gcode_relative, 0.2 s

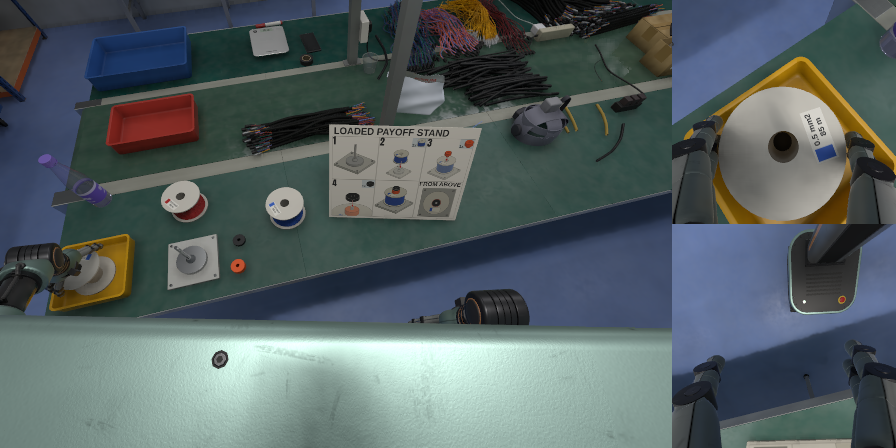R 198 -249 143, 0 0 -100, 0 100 0, 126, tips 0 -75 146, 12 74 147, -12 74 147. L 351 742 64, 20 43 -88, 90 -43 0, 126, tips 0 76 145, 12 -74 147, -12 -75 147. Base. Camera 114 3 842, 45 1 -89, 2 -100 0

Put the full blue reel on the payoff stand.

T2 G91 G1 X-0.1 Y0.7 Z20.3
